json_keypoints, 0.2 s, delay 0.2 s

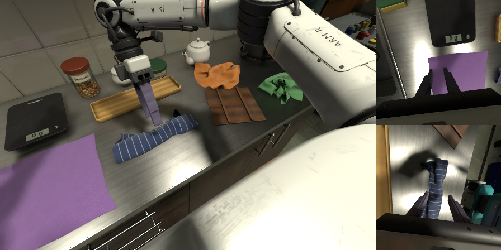R 471 -132 987, -40 -1 -92, -92 1 40, 64. L 545 259 1001, 0 0 -100, -1 -100 0, 34. Base. Head -32 50. Camera 135 -41 1347, 54 -34 -77, -53 -85 0
{"right": {"points": [518.1, -131.1, 1097.1, 508.9, -132.6, 970.4, 432.2, -131.8, 1003.5]}, "left": {"points": [544.5, 258.5, 1120.9, 544.3, 231.9, 1000.8, 544.7, 285.7, 1001.0]}, "base": [0.0, 0.0, 0.000], "head": [-0.560, 0.874]}

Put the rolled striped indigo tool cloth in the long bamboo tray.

{"right": {"points": [474.2, -130.0, 1088.7, 506.3, -130.3, 962.7, 407.3, -129.7, 977.2]}, "left": {"points": [544.2, 258.4, 1121.0, 544.1, 231.9, 1001.0, 544.5, 285.7, 1001.1]}, "head": [-0.558, 0.873]}
